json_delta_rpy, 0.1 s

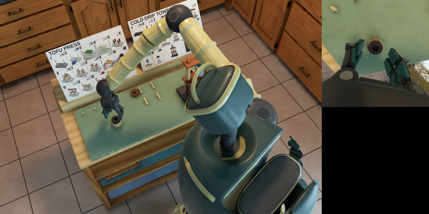R 725 14 106, -1 0 -100, -82 -57 1, 65. Base. Camera -193 465 1627, 42 -36 -83, -71 -70 -6

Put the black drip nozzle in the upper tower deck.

{"arm": {"position": {"x": -0.3, "y": 0.1, "z": -0.6}}}
